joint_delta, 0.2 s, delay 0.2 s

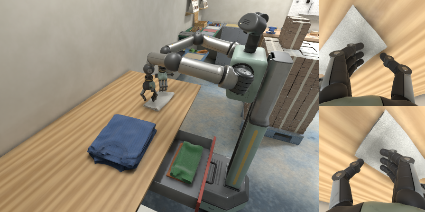R joints 103 9 -115 71 -73 19 23, 615 -65 924, 0 -1 -100, -64 77 0, 39, tips 0 -29 145, 23 27 147, 0 28 147, -23 28 146. L joints 102 14 -116 68 -73 19 2, 638 124 921, -1 0 -100, 79 61 -1, 39, tips 0 29 145, 23 -28 147, 0 -28 146, -23 -28 147. Torso joints 724. Base. Camera 128 1176 1635, 31 -77 -55, -92 -39 3

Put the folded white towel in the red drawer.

R503520502549512491707501t500500500i500501500m500500500r500501500 L499524514547502483693502t500500500i500499500m500499500r500500500 B500500500
